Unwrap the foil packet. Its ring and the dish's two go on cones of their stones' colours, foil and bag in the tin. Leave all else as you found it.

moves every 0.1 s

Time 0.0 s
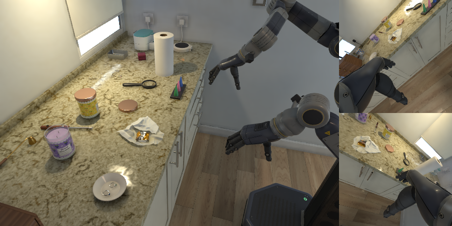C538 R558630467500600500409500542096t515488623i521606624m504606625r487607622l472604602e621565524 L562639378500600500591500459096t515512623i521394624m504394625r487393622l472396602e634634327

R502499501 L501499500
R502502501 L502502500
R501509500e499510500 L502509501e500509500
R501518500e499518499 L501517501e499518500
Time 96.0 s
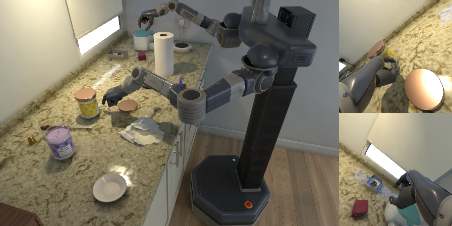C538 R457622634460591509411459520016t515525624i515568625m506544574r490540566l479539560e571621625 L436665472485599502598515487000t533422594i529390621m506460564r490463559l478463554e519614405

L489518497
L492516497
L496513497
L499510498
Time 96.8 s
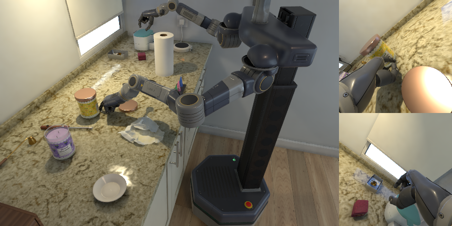C538 R457622634460591509411459520016t515525624i515568625m506544574r490540566l479539560e571621625 L432673472484599502598516487000t533422594i529388620m506460564r490463559l478463554e518620407

L502502499
L506501498i500505502
L510501496i500505502e503498495
L513500493e505498492
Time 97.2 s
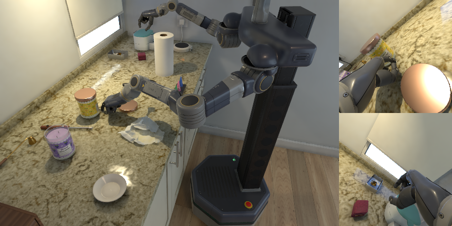C538 R457622634460591509411459520016t515525624i515568625m506544574r490540566l479539560e571621625 L435673471484599502598516487000t533422594i529389621m506460564r490463559l478463554e519620405

L515500489e508499488
L516501486e510498485
L515500484
L515500484
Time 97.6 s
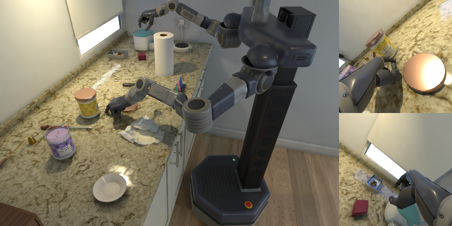C538 R457622634460591508411459520016t515525624i515568625m506544574r490540566l479539560e571621625 L441673465484599502598516487000t533422594i529390621m506460564r490463559l478463554e523619399

L515500484i499503502
L515501484
L515501484
L515501484i498504501
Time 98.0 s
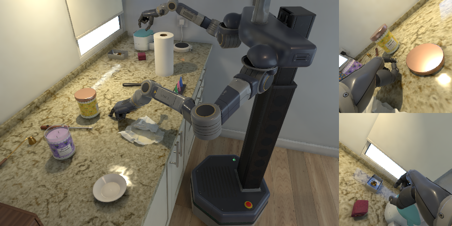C538 R457622634460591509411459520016t515525624i515568625m506544574r490540566l479539560e571621625 L447673459484599502598516487000t533422594i530389621m506460564r490463559l478463554e530620392

L515501483
L516501483e515498487
L515500485e513496489
L508497491e507494493
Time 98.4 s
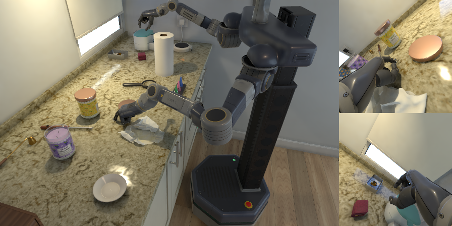C538 R457622634460591509411459520016t515525624i515568625m506544574r490540566l479539560e571621625 L454673452484599502598516487000t533422594i528390621m506460564r490463559l478463554e537619386

L502492497
L498481501500497499500
L495472502501494499500i501499499
L493479503501489498500i501498499
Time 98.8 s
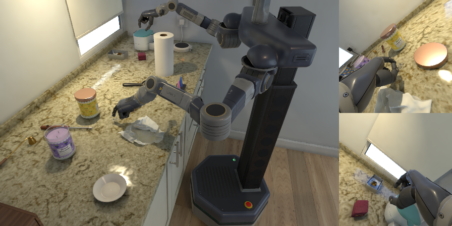C538 R457622634460591509411459520016t515525624i515568625m506544574r490540566l479539560e571621625 L452664452486599502599514494000t533422594i528392622m506460564r490463559l478463554e535615387

L492491503501485497500i501497499e481491516
L491497504501483497500
L490498503500483497500
L490498503500483497500
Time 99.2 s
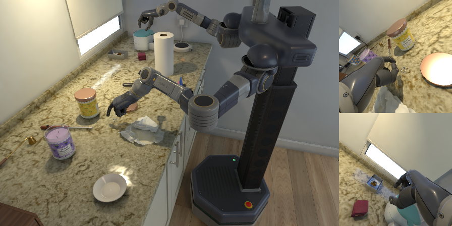C538 R457622634460591509411459520016t515525624i515568625m506544574r490540566l479539560e571621625 L447663454491600500598509519000t533422594i529390621m506460564r490463559l478463554e527613394

L490497504501483497500
L490497504501483497500
L490498503501483497500e482495525
L490498503501483497500
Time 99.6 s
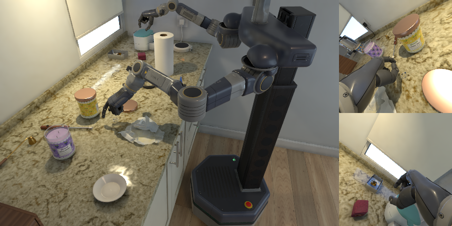C538 R457623634460591509411459520016t515525624i515568625m506544574r490540566l479539560e571621625 L443662456496600500589504545000t533422594i529390621m506460564r490463559l478463554e519611404

L490498503501483497500
L490498503500483498500
L491498503500485498500
L495498501501491499500
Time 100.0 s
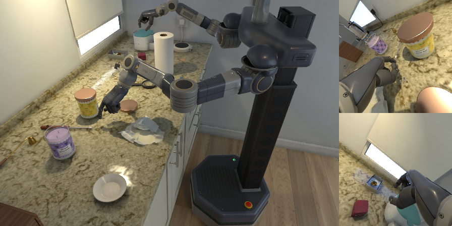C538 R457622634460591509411459520016t515525624i515568625m506544574r490540566l479539560e571621625 L438661458499600500576500565000t533422594i529390621m506460564r490463559l478463554e513611415

hold
L502500498500499500500
hold
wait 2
Lt499506508i498501501m500499500
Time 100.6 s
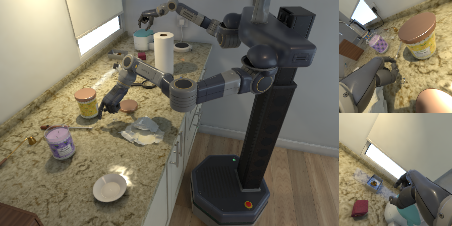C538 R457622634460591509411459520016t515525624i515568625m506544574r490540566l479539560e571621625 L438662458500600500575500566000t533422594i529390621m506460564r490463559l478463554e512611416

Lt497526523i494502502m500499503r500499501l500500501
L501499499t491563532i491504503m501499505r500499503
Lt486571522i492505502m501498508r500498506l501499503
Lt487556507i493503501l501500502
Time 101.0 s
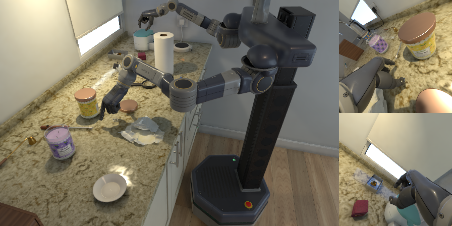C538 R457622634460591509411459520016t515525624i515568625m506544574r490540566l479539560e571621625 L438662458500600500575500566022t528463625i521392623m506459568r490462561l478463555e512611416

Lt490531497i495500500m500498505l501499504
Lt495518496l500499503
Lr500499501
Lr500499501
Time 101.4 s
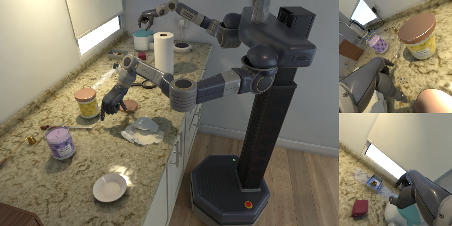C538 R457622634460591509411459520016t515525624i515568625m506544574r490540566l479539560e571621625 L438661458500600501575500566069t515510624i515394624m506457574r490460565l478461559e512611416

hold
hold
L501504499t500499500i500505501
L501508498t500491501i500516501
